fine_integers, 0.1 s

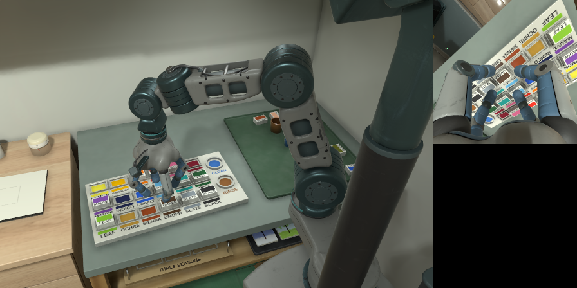R 425 292 109, 1 0 -100, 100 5 1, 53, tips 0 -37 157, 36 0 158, 0 36 157, -36 0 158. Base. Camera -250 427 774, 72 -31 -62, -39 -92 0
42502,29187,10880,21583,22748,58,5347,0,-3656,15749,3617,0,15768,0,3590,15728,-3615,0,15767,0,0,0

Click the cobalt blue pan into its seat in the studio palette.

41699,22550,10971,24538,19522,-93,5367,0,-3581,15794,3572,0,15766,0,3577,15769,-3573,0,15766,-3,0,4
